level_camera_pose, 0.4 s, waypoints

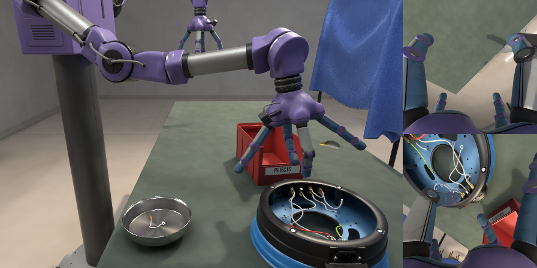R 237 281 605, 21 97 -11, 2 11 99, 61, tips 0 -40 179, 146 0 158, 0 41 179, -146 0 157. L -4 61 1448, 0 100 0, -13 0 -99, 195, tips 0 110 179, 110 0 179, 0 -110 179, -110 0 179. Camera 1152, 0 32 95, 100 0 0
R559570401521597489502511599061t500500500i500500500m500500500r500500500 L499515612500600500487500401195t500500500i500500500m500500500r500500500

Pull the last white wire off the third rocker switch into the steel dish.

R559576401521597489503511599061r501500500
